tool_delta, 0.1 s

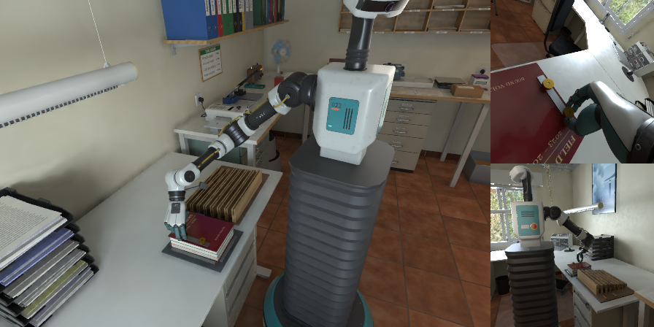R -269 769 771, 0 100 1, 1 1 -100, 16, tips 14 30 124, 24 63 126, 7 61 125, -10 41 58, -21 41 52. Base. Camera 864, -2 51 86, 100 4 0

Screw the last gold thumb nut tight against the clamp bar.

R502501499499500538485t505526490i498485495m499489495r499501499l500501499 B500500500
